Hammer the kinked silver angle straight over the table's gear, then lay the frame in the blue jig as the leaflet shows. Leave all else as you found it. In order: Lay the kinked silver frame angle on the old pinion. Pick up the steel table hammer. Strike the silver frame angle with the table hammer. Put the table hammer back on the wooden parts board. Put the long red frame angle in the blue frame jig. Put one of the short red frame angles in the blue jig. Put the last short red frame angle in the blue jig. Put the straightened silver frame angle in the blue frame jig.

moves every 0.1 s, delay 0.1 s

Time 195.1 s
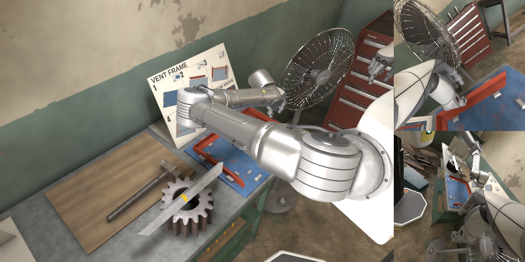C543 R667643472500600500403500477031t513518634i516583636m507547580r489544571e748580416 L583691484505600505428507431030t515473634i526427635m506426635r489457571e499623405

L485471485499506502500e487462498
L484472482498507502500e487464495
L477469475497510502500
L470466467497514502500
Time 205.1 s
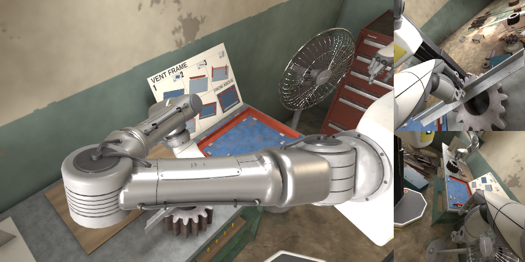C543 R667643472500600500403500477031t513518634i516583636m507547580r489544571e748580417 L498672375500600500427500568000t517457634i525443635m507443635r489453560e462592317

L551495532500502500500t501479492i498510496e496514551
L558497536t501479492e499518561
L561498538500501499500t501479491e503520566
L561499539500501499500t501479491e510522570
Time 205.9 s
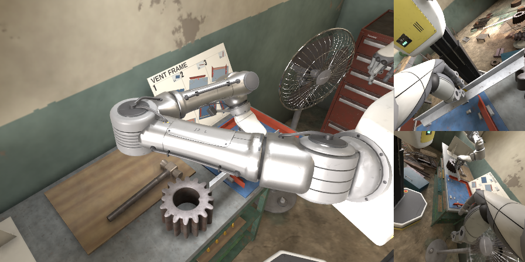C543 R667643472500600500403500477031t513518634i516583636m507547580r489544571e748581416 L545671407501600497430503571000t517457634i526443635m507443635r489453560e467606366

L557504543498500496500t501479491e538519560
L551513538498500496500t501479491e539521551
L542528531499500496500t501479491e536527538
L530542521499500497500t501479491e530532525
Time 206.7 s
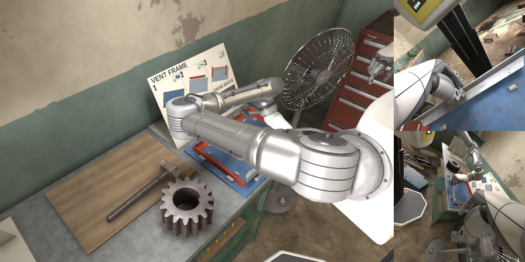C543 R667643472500600500403500477031t513518634i516583636m507547580r489544571e748580416 L575694429508599490431513571000t517457634i526443635m507443635r489453560e492627399

Lt501479491
Lt501479491
Lt501479491
L499499499501499500500t501479491
L499502499t501479491
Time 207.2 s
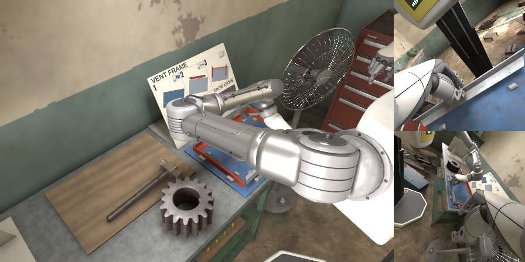C543 R667643472500600500403500477031t513518634i516583636m507547580r489544571e748580416 L575694429508599491431512571000t517457634i526443635m507443635r489453560e493628398

L500506498501499500500t501479491
L499508499t501479491
L498506501t501479491
L497505501t501479491
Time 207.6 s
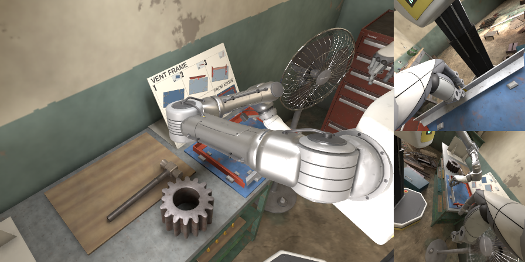C543 R667643472500600500403500477031t513518634i516583636m507547580r489544571e748580416 L574697429509599492430512571000t517457634i526443635m507443635r489453560e493630398

L498505501t501479491
L499505499t501479491
L500505498t501479491
L500504498t501479491
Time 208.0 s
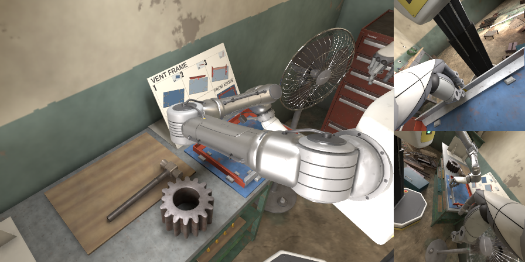C543 R667643472500600500403500477031t513518634i516583636m507547580r489544571e748580416 L574700430508599492430512571000t517457634i526443635m507443635r489453560e493632397

L500503498t501479491
L500502498t501479491
Lt501480491
Lt501480491
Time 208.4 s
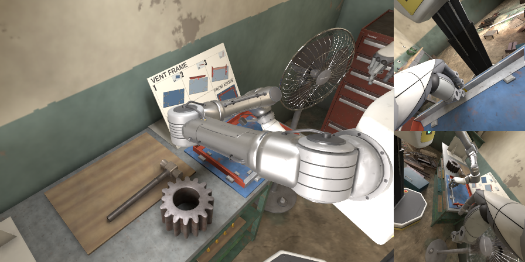C543 R667643472500600500403500477031t513518634i516583636m507547580r489544571e748580416 L574702430508599492430511571000t517457634i526443635m507443635r489453560e493633397

Lt501480491
Lt501480492
L500500499t500490496i498505498m499505497
Lt500500501i500501500m500501500
Lt500501500i500499500m500499500
hold
L499498499t500500499i500499499m500499499
L499494499t500501500i500499500m500499500
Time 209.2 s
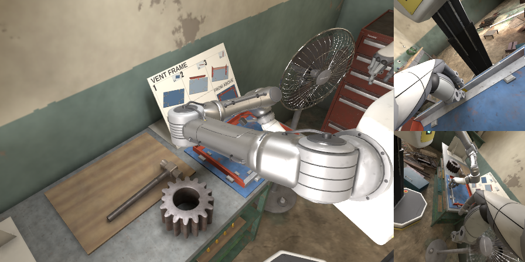C543 R667643472500600500403500477031t513518634i516583636m507547580r489544571e748580417 L574702430508599492430511571002t517459634i526441635m507441635r489453560e493633397

L499487499t499504500i500495500m500495500
L499482499t499508500i500489500m500489500r500502505
L500479498t498511500i500488500m500488500r500503507e497487503
L500477498t498510500i500490500m500491500r500503507e498486504
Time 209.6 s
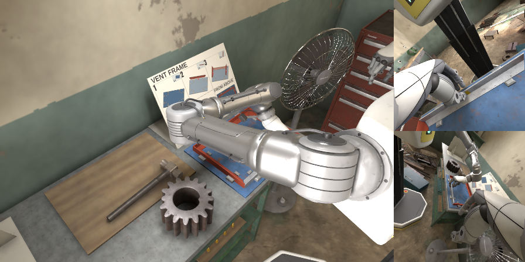C543 R667643472500600500403500477031t513518634i516583636m507547580r489544571e748580416 L574695430508599493430511571020t516467634i526431635m507431635r489455565e492629398

L500481499t499506500r500501505e499490503
Lr500500504e500495502
hold
hold
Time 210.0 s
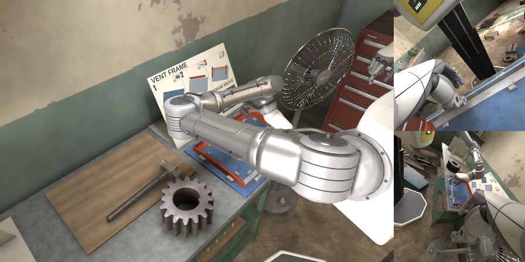C543 R667643472500600500403500477031t513518634i516583636m507547580r489544571e748580416 L574691430508599492430511571030t515472634i526426635m507427635r489456571e491626398

hold
L499485498500499500500t499504500i499496500m500496500
L498471498500498500500t499507500i499493500m500492500
L497465499500498500500t498510500i500491500m500490500
L495465499500496500500t498510500i500490500m499489500
